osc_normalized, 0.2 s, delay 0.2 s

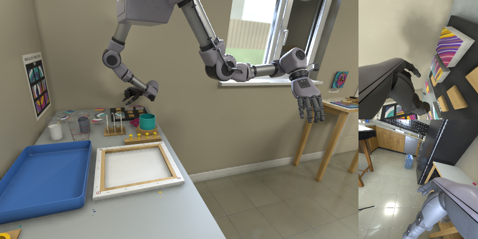R 557 -412 251, 28 -10 -95, -47 -88 -5, 96, tips 15 -12 123, 26 105 124, 5 106 125, -16 106 122, -40 102 103. L -22 446 82, -81 -7 -58, 16 -98 -11, 45, tips 15 -6 124, 24 -87 126, 5 -43 74, -11 -40 66, -27 -38 59. Base. Camera -204 -852 474, 39 84 -37, 92 -39 6

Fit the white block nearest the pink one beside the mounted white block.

[0.000, 0.000, 0.000, 0.000, 0.000, 0.000, -1.00, 0.000, 0.000, 0.000, 0.000, 0.000, 0.000, 0.000, 0.000, 0.000, 0.000, 0.000, 0.000, 0.000, 0.000, 0.000, -0.251, -0.071, -0.014, 0.002, -0.002, 0.099, 0.07, 0.000, 0.000, 0.000, 0.000, 0.000, 0.000, 0.000, 0.000, 0.000, 0.000, 0.000, 0.000, 0.000, 0.000, 0.000, 0.000, 0.000, 0.000]
